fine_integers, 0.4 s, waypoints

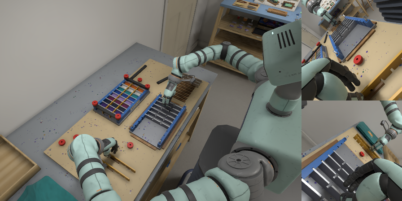R 435 -63 86, 1 5 -100, 5 100 5, 10, tips 12 28 104, 20 51 106, 6 51 106. L 501 288 56, 0 0 -100, 0 100 0, 11, tips 12 -27 105, 20 -51 105, 6 -51 105. Base. Camera 196 530 784, 34 -59 -73, -84 -54 5
43477,-6311,8634,764,31355,726,1032,1240,2780,10444,1965,5080,10562,554,5063,10554,50110,28808,5647,-68,31396,-45,1093,1236,-2745,10461,2022,-5095,10536,550,-5101,10483,0,0,0

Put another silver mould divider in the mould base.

43698,-22488,7574,256,31394,298,1001,1205,2773,10450,1917,5053,10564,552,5056,10557,50107,28818,5650,-68,31398,-37,1146,1238,-2712,10469,2029,-5115,10542,549,-5121,10492,-6,-6,0
